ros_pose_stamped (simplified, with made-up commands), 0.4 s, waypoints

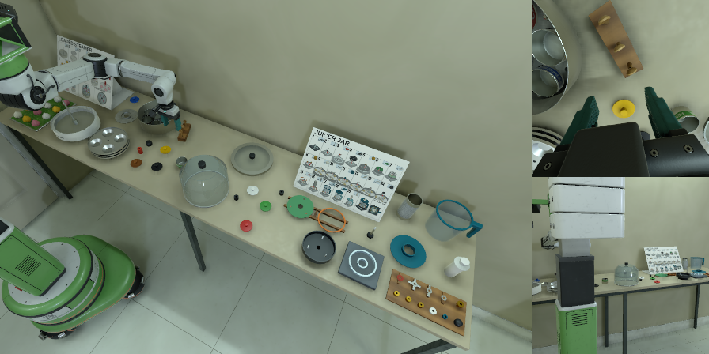R 725 -265 930, 0 0 -100, 3 -100 0, 66. Base. Camera -108 -1141 1977, 57 24 -79, 44 -90 4
pose: {position: {x: 0.7254, y: -0.2649, z: 0.9299}, orientation: {x: -1.000, y: -0.013, z: -0.002, w: 0.000}}
gripper: {position: 0.0662}
base: {forward: 0.0000, left: 0.0000, turn_left: 0.000}

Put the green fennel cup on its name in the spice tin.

pose: {position: {x: 0.6177, y: -0.3815, z: 0.9157}, orientation: {x: -0.997, y: -0.073, z: -0.001, w: 0.001}}
gripper: {position: 0.0668}
base: {forward: 0.0000, left: 0.0002, turn_left: 0.000}
